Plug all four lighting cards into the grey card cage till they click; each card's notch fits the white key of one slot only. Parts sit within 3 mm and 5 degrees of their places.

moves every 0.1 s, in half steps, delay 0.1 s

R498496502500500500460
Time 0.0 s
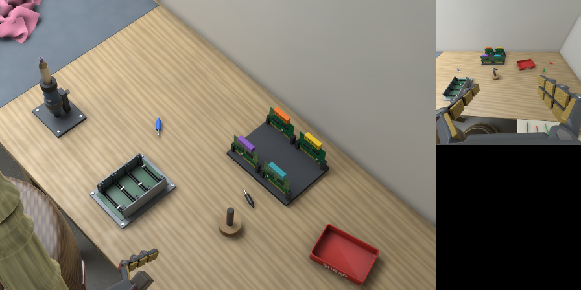C557 R486803380555555562575500433132e412675376

R500498506498498500460
R502500512496496500460
R509502524494494502500
R515504536490490504500
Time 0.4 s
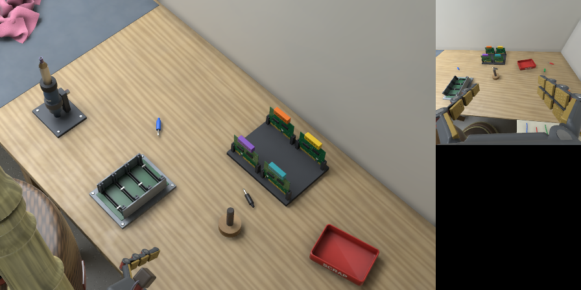C557 R487803381554556562576499435132e412675377

R521506547484484506460
R526506555478480507460
R528508557476476507460
R526508557476474507460
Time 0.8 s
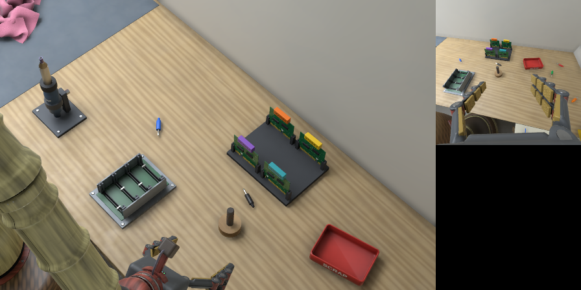C557 R493805392543567561584496446103e414673383

R528508555474474505460
R526508555474474503460
R526506555474476503460
R526506555474476503465
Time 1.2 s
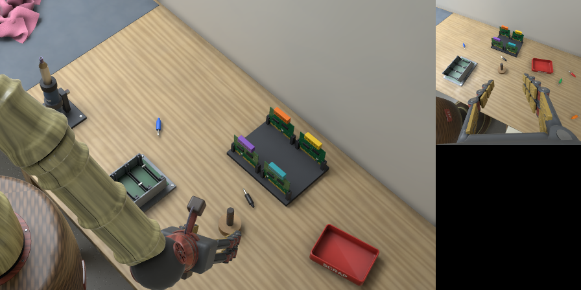C557 R499808404528580553593491465066e417672390

R526508555474474503500
R528508553474474503500
R528508553476474501500
R528508555476474499500
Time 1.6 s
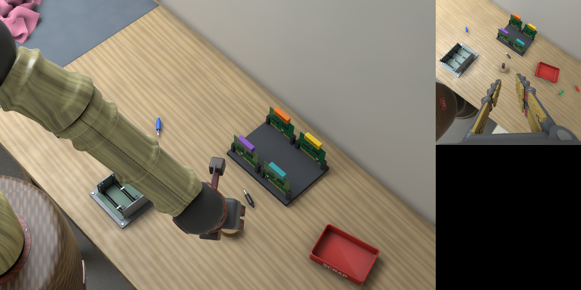C557 R505811416516590540598488486036e422672397

R528508555474474499500
R528508555474474499500
R530510555476474497500
R530512555476474497500
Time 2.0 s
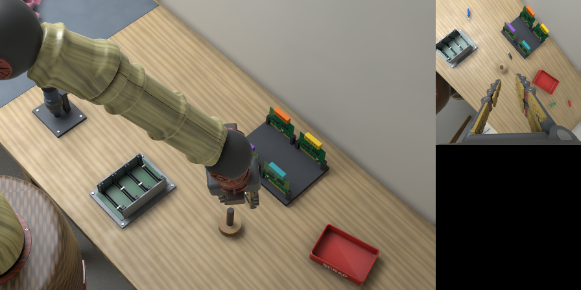C557 R512813428510597524599488509036e429673405

R530512555476472497500
R530512555478472495500
R528512555478472495500
R528514553478472495500
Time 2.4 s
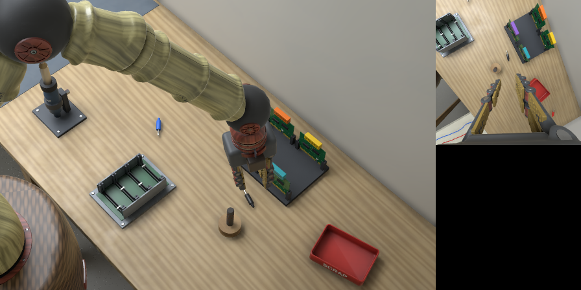C557 R519817441509599508594489532036e437677415

R530514553478472495500
R530516553476472493500
R532520553476474493500
R530524553476474493500
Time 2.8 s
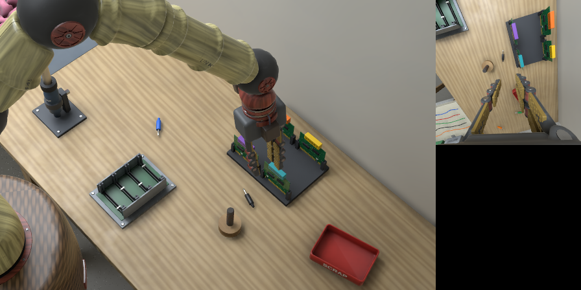C557 R526821453513599492585493553036e443682426

R530526551478476493500
R525528547480480491500
R519530535486486490500
R513528522490490494500
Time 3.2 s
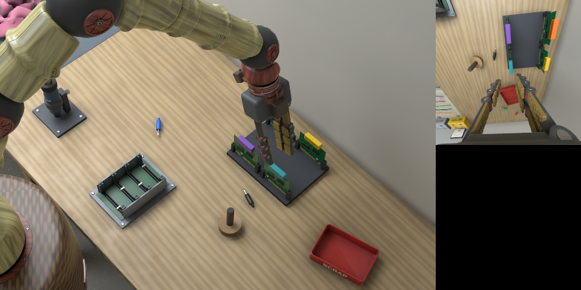C557 R533828465520595478575499566036e450691438

R506522510496494496500
R500516504
R498508500
hold
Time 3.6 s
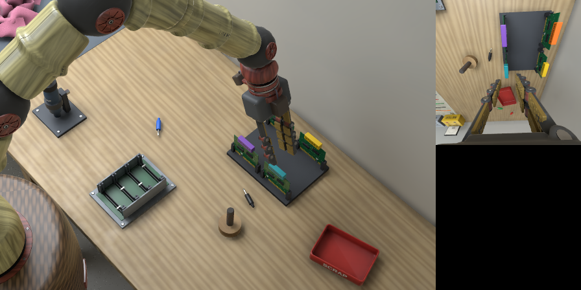C557 R534833467523594476572500569036e452695443

hold
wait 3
R498494494
hold
hold
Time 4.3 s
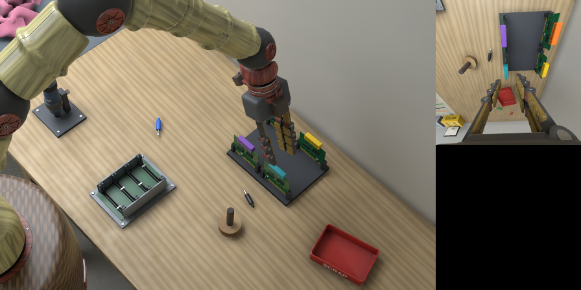C557 R534833467523594476572500569036e452695443

hold
R498502498
R498510496
R498522490
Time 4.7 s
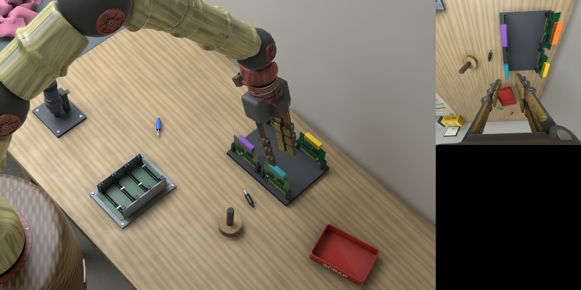C557 R534834467523594476572500569036e452695443

R500532488
R500538488
R500540490500500500490
R498536494
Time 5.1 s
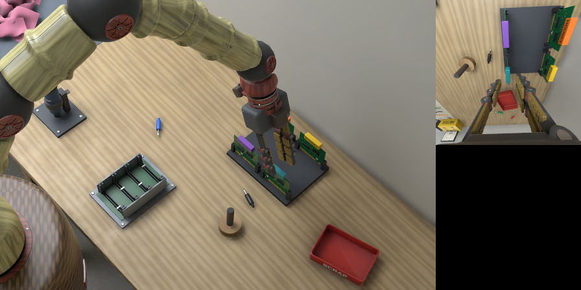C557 R535842465523594476572500569036e455699444

R498528498
R498518498
R498510496
R498504496
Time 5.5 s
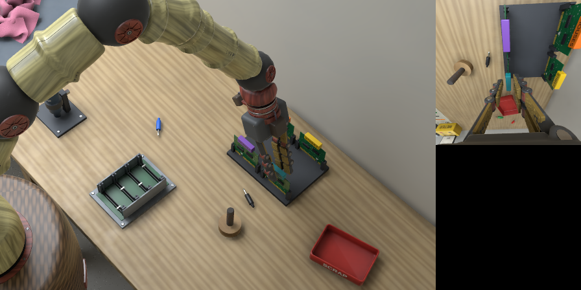C557 R535848465523594476572500569026e458703446

hold
R498496498
R498496498500500500474
R498496498
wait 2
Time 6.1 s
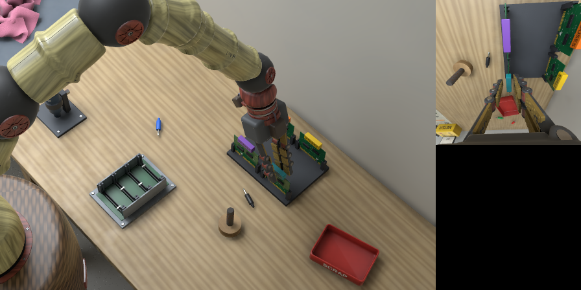C557 R535849464523594476572500569026e459704446

hold
hold
hold
hold
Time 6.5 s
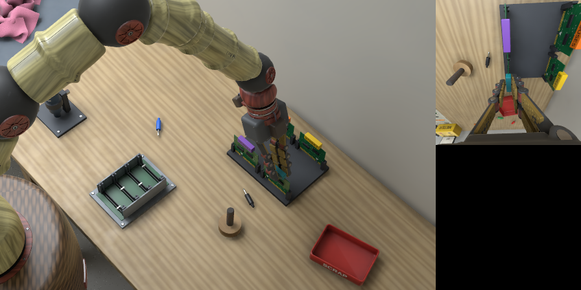C557 R535848465523594476572500569012e459704446

hold
hold
hold
hold
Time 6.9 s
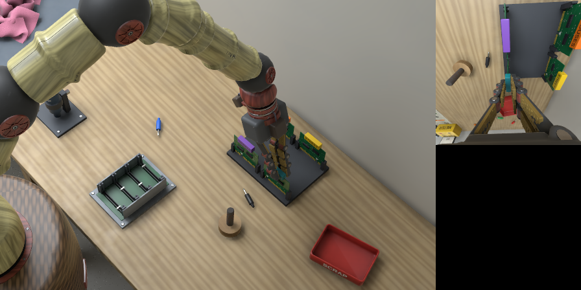C557 R535848465523594476572500569011e459704446

hold
hold
R498488498
R498476498
R498458498
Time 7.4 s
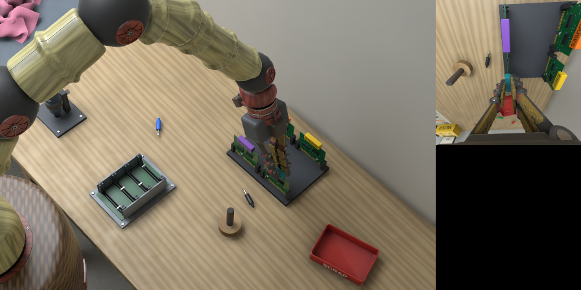C557 R535848465523594476573500569011e458703445

R496444498
R496426498
R492412498
R480412501
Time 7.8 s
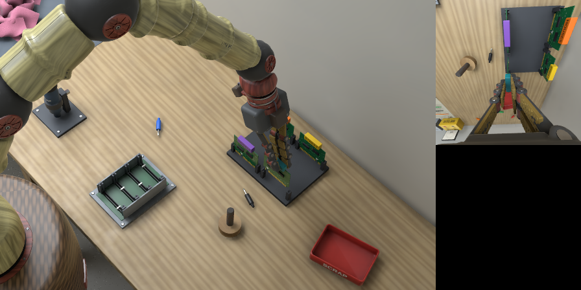C557 R534837465523594476572500569011e454697443

R466424501500500502500
R450450503
R434478504502500502500
R416494504
